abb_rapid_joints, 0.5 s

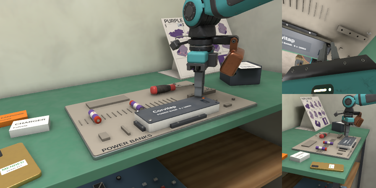R joints 4 -17 122 0 75 145, 468 -25 902, 0 0 -100, 52 -85 0, 13. Camera 25 431 1106, 82 -47 -32, -51 -86 -5
MoveAbsJ [3.7,-17.5,122.1,0.3,75.3,144.9], vmax, fine, tool0;
g_MoveTo 13.3;

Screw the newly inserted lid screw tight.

MoveAbsJ [3.6,-17.5,122.0,0.0,75.9,76.5], vmax, fine, tool0;
